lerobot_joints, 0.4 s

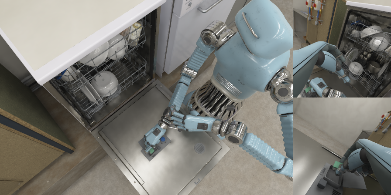R joints 15 8 -21 88 -20 -29 42, 586 -58 582, 23 15 -96, 97 5 24, 0, tips 17 70 128, 16 109 127, 6 63 81, -10 64 60, -21 62 53. L joints 50 64 -39 139 -112 35 -106, 402 -57 946, -46 -68 -56, -83 56 0, 58, tips 16 -52 128, 25 -126 127, 6 -127 127, -11 -127 122, -27 -130 106. Torso joints 271. Camera 744 77 1805, -27 -30 -92, -74 67 0
{"right_j1.pos": 14.6, "right_j2.pos": 8.5, "right_j3.pos": -20.6, "right_j4.pos": 87.6, "right_j5.pos": -20.4, "right_j6.pos": -29.1, "right_j7.pos": 42.0, "right_grip.pos": 0, "right_thumb_x.pos": 17.5, "right_thumb_y.pos": 70.3, "right_thumb_z.pos": 128.2, "right_index_x.pos": 16.3, "right_index_y.pos": 109.1, "right_index_z.pos": 127.4, "right_middle_x.pos": 6.3, "right_middle_y.pos": 63.4, "right_middle_z.pos": 81.4, "right_ring_x.pos": -9.9, "right_ring_y.pos": 64.2, "right_ring_z.pos": 59.6, "right_little_x.pos": -21.5, "right_little_y.pos": 61.7, "right_little_z.pos": 52.9, "left_j1.pos": 50.2, "left_j2.pos": 64.5, "left_j3.pos": -39.3, "left_j4.pos": 138.5, "left_j5.pos": -112.3, "left_j6.pos": 35.0, "left_j7.pos": -106.2, "left_grip.pos": 54, "left_thumb_x.pos": 16.3, "left_thumb_y.pos": -52.0, "left_thumb_z.pos": 127.7, "left_index_x.pos": 24.6, "left_index_y.pos": -126.2, "left_index_z.pos": 127.2, "left_middle_x.pos": 6.2, "left_middle_y.pos": -126.6, "left_middle_z.pos": 127.4, "left_ring_x.pos": -11.4, "left_ring_y.pos": -126.9, "left_ring_z.pos": 122.5, "left_little_x.pos": -27.3, "left_little_y.pos": -129.7, "left_little_z.pos": 106.0, "t1.pos": 271.1}

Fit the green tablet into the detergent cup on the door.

{"right_j1.pos": 14.2, "right_j2.pos": 6.8, "right_j3.pos": -19.5, "right_j4.pos": 85.6, "right_j5.pos": -22.6, "right_j6.pos": -27.3, "right_j7.pos": 42.6, "right_grip.pos": 0, "right_thumb_x.pos": 14.8, "right_thumb_y.pos": 73.3, "right_thumb_z.pos": 127.4, "right_index_x.pos": 16.8, "right_index_y.pos": 105.6, "right_index_z.pos": 127.0, "right_middle_x.pos": 7.5, "right_middle_y.pos": 63.9, "right_middle_z.pos": 76.8, "right_ring_x.pos": -10.1, "right_ring_y.pos": 64.3, "right_ring_z.pos": 59.5, "right_little_x.pos": -20.7, "right_little_y.pos": 61.7, "right_little_z.pos": 53.0, "left_j1.pos": 50.2, "left_j2.pos": 64.5, "left_j3.pos": -39.3, "left_j4.pos": 138.5, "left_j5.pos": -112.3, "left_j6.pos": 35.0, "left_j7.pos": -106.2, "left_grip.pos": 53, "left_thumb_x.pos": 16.6, "left_thumb_y.pos": -51.0, "left_thumb_z.pos": 127.8, "left_index_x.pos": 24.4, "left_index_y.pos": -125.9, "left_index_z.pos": 126.9, "left_middle_x.pos": 6.0, "left_middle_y.pos": -127.1, "left_middle_z.pos": 126.7, "left_ring_x.pos": -11.2, "left_ring_y.pos": -126.9, "left_ring_z.pos": 122.9, "left_little_x.pos": -27.1, "left_little_y.pos": -129.4, "left_little_z.pos": 106.0, "t1.pos": 271.1}
